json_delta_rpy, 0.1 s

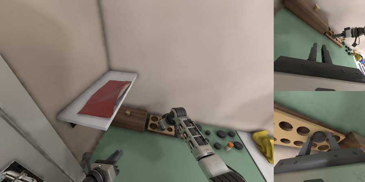R 558 -167 41, 34 17 -93, -44 90 0, 48. L 371 86 92, 81 -45 -37, -24 -84 49, 15. Base. Head 0 34. Camera 128 0 615, 83 0 -56, 0 -100 0

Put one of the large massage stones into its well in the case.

{"right": {"position": {"x": 0.0, "y": -1.0, "z": 8.0}, "grip": 0.46}}
